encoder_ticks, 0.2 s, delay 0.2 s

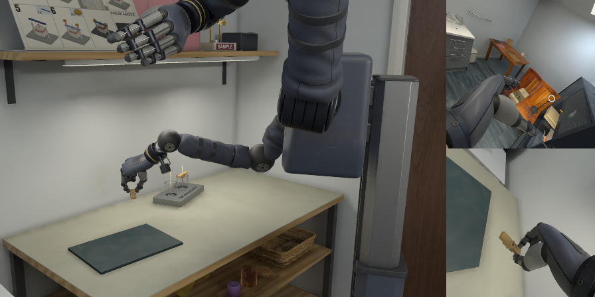R joints 30 21 -30 90 9 -65 -5, 648 -205 136, 26 -36 -89, 88 47 6, 4, tips 15 33 124, 16 59 125, 7 45 63, -10 42 56, -22 42 51. L joints 9 139 23 138 -96 110 14, 365 414 614, 78 50 -39, 55 -83 3, 96, tips 15 12 123, 21 -106 124, 4 -106 125, -13 -107 122, -28 -104 102. Torso joints 821. Base. Camera 23 1093 609, 23 -95 -23, -97 -24 1
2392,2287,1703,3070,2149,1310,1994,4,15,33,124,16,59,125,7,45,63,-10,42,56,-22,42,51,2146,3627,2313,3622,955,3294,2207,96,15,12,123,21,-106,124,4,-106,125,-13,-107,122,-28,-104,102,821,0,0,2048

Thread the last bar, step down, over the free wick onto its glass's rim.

2369,2352,1790,3089,2129,1254,2059,0,16,40,122,17,53,123,6,44,63,-11,42,56,-21,42,51,2146,3628,2313,3622,955,3294,2207,96,15,12,123,21,-106,124,4,-106,125,-13,-107,122,-28,-104,102,821,0,0,2048
